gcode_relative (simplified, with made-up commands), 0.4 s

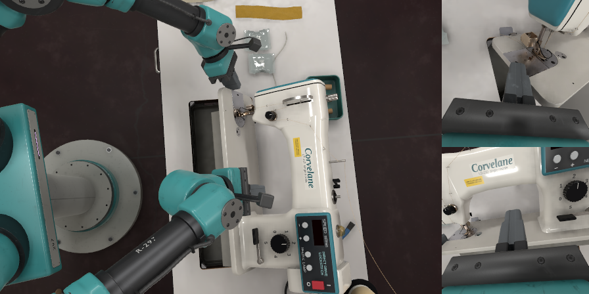R 706 -134 1040, 70 -10 -71, -14 -99 0, 0. L 728 151 867, 29 -62 -73, -42 -77 48, 0. Camera 629 -119 1834, 3 11 -99, 98 -22 1

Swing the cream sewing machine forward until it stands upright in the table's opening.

T1 G91 G1 X0.2 Y0.8 Z-20.0 A0.0 B0.0 C0.0 S0.1
T2 G91 G1 X4.6 Y6.7 Z9.9 A-0.8 B-0.5 C0.2 S0.0
